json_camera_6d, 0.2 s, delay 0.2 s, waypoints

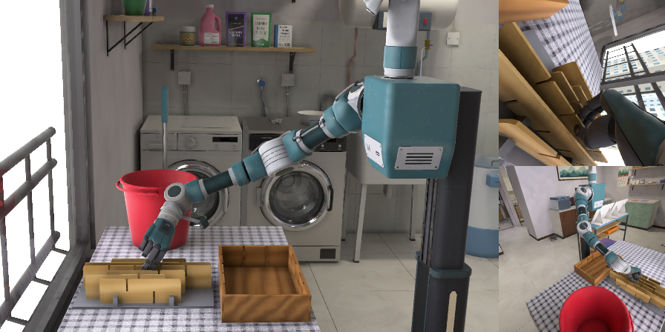R -286 288 1813, -51 85 11, 9 18 -98, 0, tips 16 42 123, 22 55 124, 4 55 124, -10 38 59, -21 37 55. Base. Camera 1502, 2 -97 -23
{"arm": {"position": [-0.286, 0.288, 1.813], "rotation": [0.856, 0.489, 0.171, 0.091, 0.183, -0.979], "gripper": 0.000, "thumb": [0.016, 0.042, 0.123], "index": [0.022, 0.055, 0.124], "middle": [0.004, 0.055, 0.124], "ring": [-0.010, 0.038, 0.059], "little": [-0.021, 0.037, 0.055]}, "base": [0.000, 0.000, 0.000]}

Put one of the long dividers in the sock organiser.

{"arm": {"position": [-0.286, 0.240, 1.802], "rotation": [0.843, 0.394, 0.367, 0.248, 0.321, -0.914], "gripper": 0.000, "thumb": [0.019, 0.060, 0.114], "index": [0.021, 0.048, 0.122], "middle": [0.004, 0.047, 0.120], "ring": [-0.010, 0.038, 0.059], "little": [-0.020, 0.038, 0.055]}, "base": [0.000, 0.000, 0.000]}
